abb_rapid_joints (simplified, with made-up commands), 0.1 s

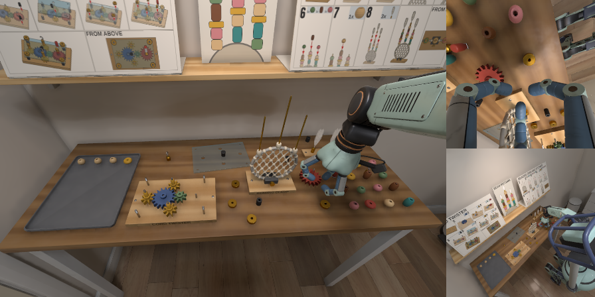R joints 17 1 104 11 60 -145, 436 -89 74, 5 9 -99, -56 83 5, 30, tips 0 -24 132, 19 11 132, -20 12 132. Torso joints 28. Base. Head -3 42. Camera 105 206 518, 74 -4 -67, -5 -100 0
MoveAbsJ [16.5,1.4,104.4,11.1,59.9,-145.4], v10, fine, tool0;
g_MoveTo 30.1;
Set_thumb [0.0,-23.6,132.0];
Set_index [19.5,11.0,132.1];
Set_middle [-20.0,11.6,132.3];
Set_torso [28.4];
Set_base [0.0,0.0,0.0];
Set_head [-2.9,42.0];

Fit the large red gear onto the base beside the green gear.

MoveAbsJ [16.9,2.6,102.8,10.5,60.3,-144.6], v80, fine, tool0;
g_MoveTo 29.7;
Set_thumb [0.0,-22.6,132.0];
Set_index [19.6,10.9,131.8];
Set_middle [-20.9,11.3,132.3];
Set_base [0.0,0.2,0.0];
